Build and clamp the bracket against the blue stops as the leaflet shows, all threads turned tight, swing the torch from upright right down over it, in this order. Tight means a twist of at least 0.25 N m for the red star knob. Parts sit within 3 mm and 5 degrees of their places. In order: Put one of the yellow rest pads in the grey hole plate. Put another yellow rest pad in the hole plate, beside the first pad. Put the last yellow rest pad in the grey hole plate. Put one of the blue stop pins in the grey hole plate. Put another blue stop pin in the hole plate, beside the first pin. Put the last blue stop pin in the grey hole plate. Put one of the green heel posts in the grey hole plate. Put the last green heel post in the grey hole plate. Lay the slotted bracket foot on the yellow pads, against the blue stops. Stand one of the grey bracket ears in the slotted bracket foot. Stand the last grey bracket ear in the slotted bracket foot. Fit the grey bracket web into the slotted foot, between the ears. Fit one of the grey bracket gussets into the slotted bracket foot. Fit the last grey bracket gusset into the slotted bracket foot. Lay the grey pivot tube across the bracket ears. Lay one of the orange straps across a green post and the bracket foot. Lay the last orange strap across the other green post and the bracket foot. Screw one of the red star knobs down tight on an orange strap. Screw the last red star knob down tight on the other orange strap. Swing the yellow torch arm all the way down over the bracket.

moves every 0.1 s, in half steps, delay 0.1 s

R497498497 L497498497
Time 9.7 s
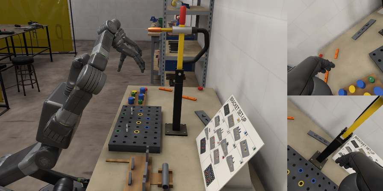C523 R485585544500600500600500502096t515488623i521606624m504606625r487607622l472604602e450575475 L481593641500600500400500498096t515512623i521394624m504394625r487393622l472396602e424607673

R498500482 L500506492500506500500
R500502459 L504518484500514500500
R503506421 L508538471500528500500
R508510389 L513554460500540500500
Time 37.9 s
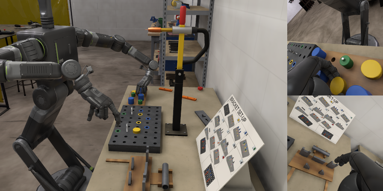C523 R463609455500600500596500473096t515488623i524605624m506606625r490540566l478539560e363555442 L499665656500600500568500573033t515477624i524429625m506429625r490459564l479461558e455579685

L499474499i499510498r500500497l501500497
L500450497
L498416484500498500500r499500497l500500498e487456526
L498398465500496500500e488452524
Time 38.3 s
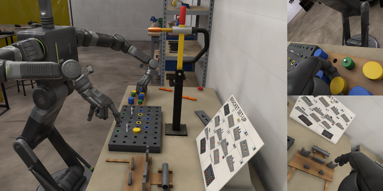C523 R463609455500600500596500473096t515488623i524605624m506606625r490540566l478539560e363555442 L499662656500600500568500573033t515477624i524429625m507429625r491459561l480461555e454577687

L495402427500492500500r500500497l500500498e495458514
L493426394500488500500e507474498
L492454369500486500500t502483496r500499498l500499498
L492470360499484501500
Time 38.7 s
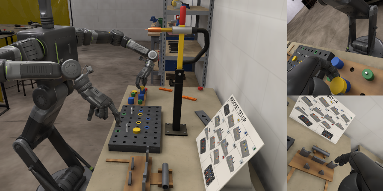C523 R463609455500600500596500473096t515488623i524605624m506606625r490540566l478539560e363555442 L498644641500600501564499577033t515477624i524430625m507429625r491460558l479461552e454569689

L490480356499484501500
L492484357500484500500r500499499l500499499e541504451
L490490356500484500500e544506442
L492494357499484499500e546504434
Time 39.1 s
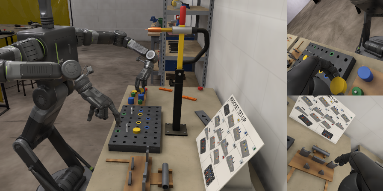C523 R463609455500600500596500472096t515488623i524605624m506606625r490540566l478539560e363555442 L497641614500600501555499583033t515477624i524430625m507429625r490458557l478459551e462570680

L489500357497484500500r499499499e546510425
L492506357499484499500e546510417
L490510359499484499500e541514413
L490514359499484499500e538514404
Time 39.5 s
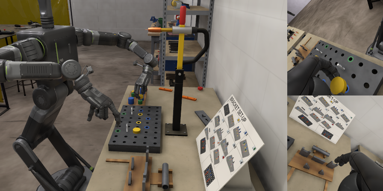C523 R463609454500600500596500473096t515488623i524605624m506606625r490540566l478539560e363554442 L496641591499600501548500588033t515477624i524430625m507429625r490458556l478459551e468571669

L492518360499484499500e532514399
L490520364499484499500e528518392
L492528383499486499500e518518402
L495536410499490499500
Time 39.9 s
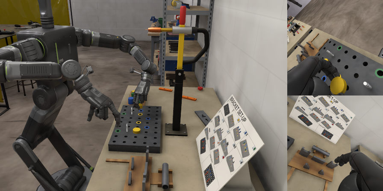C523 R463609454500600500596500473096t515488623i524605624m506606625r490540566l478539560e363555442 L495645563499600501538500592033t515477624i524430625m507429625r490457556l478459551e475574650

L497546448499494499500
L498548479
L499534499
hold
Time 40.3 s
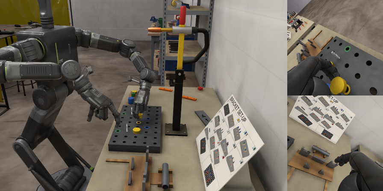C523 R463609454500600500596500472096t515488623i524605624m506606625r490540566l478539560e363555442 L495653550499600501534500594033t515477624i524430625m507429625r490457556l478459551e476579638

hold
hold
hold
L500498503
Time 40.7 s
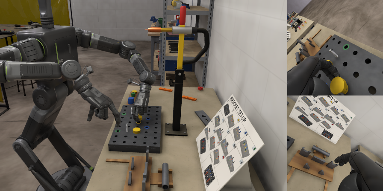C523 R463609454500600500596500473096t515488623i524605624m506606625r490540566l478539560e363555442 L495655550499600500534500594033t515477624i524430625m507429625r490457556l478459551e475580638

L502500504
L502504504
L500506503
L499508501
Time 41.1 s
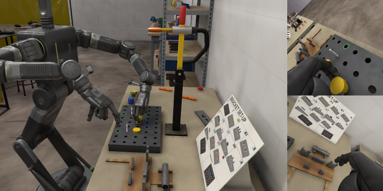C523 R463609454500600500596500472096t515488623i524605624m506606625r490540566l478539560e363555442 L495656551499600500534500594033t515477624i524430625m507429625r490457556l478459551e475581638

L499508501
L499508501
L499508501
L499508501
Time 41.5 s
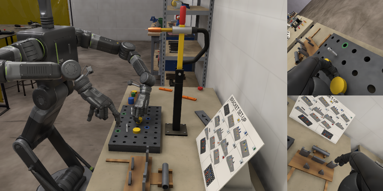C523 R463609454500600500596500473096t515488623i524605624m506606625r490540566l478539560e363555442 L495658551499600500534500594033t515477624i524430625m507429625r490457556l478459551e475583637

L499510501
L499510501
L500508503
hold
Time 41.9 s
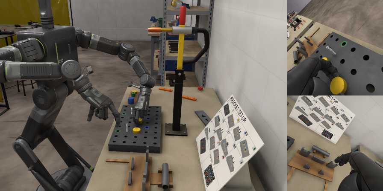C523 R463609454500600500596500473096t515488623i524605624m506606625r490540566l478539560e363555442 L495660550499600500534500594033t515477624i524430625m507429625r490457556l478459551e475584637

hold
L497500503t501487497i499507498m499506498
Lt500496499i500502499m500502499
Lt500501500i500499500m500499500
L500500503t500501500i500498500
Lt500502500i500498500m500498500
Lt500502500i500498500m500497500
